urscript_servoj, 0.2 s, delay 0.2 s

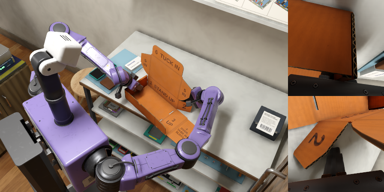R joints 81 24 95 53 -32 -82 41, 646 -62 24, -2 70 -72, -2 72 70, 0. L joints 114 48 57 128 -104 -77 114, 508 152 29, 60 1 -80, -4 100 -1, 13. Torso joints 664. Base. Camera -91 -623 1131, 40 49 -77, 77 -63 0
servoj([1.4152, 0.4258, 1.6648, 0.9217, -0.5632, -1.4310, 0.7107]) # right
rq_move(255) # right
servoj([1.9983, 0.8322, 0.9985, 2.2292, -1.8085, -1.3375, 1.9968]) # left
rq_move(220) # left
set_torso([0.664])
set_base([0.000, 0.000, 0.0000])

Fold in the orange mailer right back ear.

servoj([1.4114, 0.5100, 1.6601, 1.0135, -0.5605, -1.4219, 0.7121]) # right
servoj([1.9982, 0.8358, 0.9975, 2.2324, -1.8147, -1.3358, 1.9991]) # left
rq_move(245) # left
set_base([0.000, 0.000, 0.0001])
